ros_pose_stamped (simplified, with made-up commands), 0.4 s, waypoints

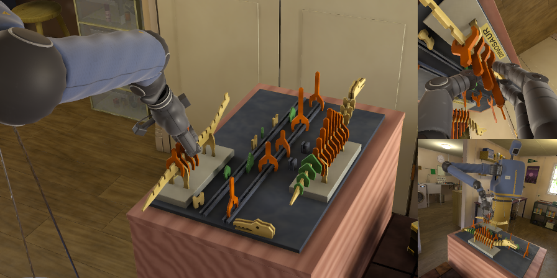R 548 -300 117, 37 32 -87, -18 95 27, 8, tips 0 -17 175, 15 18 178, -15 10 176. Base. Camera 284 -1552 927, 20 82 -53, 96 -27 -5
pose: {position: {x: 0.5482, y: -0.3002, z: 0.1174}, orientation: {x: -0.060, y: 0.966, z: 0.154, w: 0.199}}
gripper: {position: 0.0083}
thumb: {thumb_x: 0.0000, thumb_y: -0.0169, thumb_z: 0.1754}
index: {index_x: 0.0152, index_y: 0.0179, index_z: 0.1783}
middle: {middle_x: -0.0152, middle_y: 0.0100, middle_z: 0.1755}
base: {forward: 0.0000, left: 0.0000, turn_left: 0.000}

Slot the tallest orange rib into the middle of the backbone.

pose: {position: {x: 0.5482, y: -0.3001, z: 0.1175}, orientation: {x: -0.060, y: 0.966, z: 0.154, w: 0.199}}
gripper: {position: 0.0125}
thumb: {thumb_x: 0.0000, thumb_y: -0.0174, thumb_z: 0.1760}
middle: {middle_x: -0.0152, middle_y: 0.0162, middle_z: 0.1780}
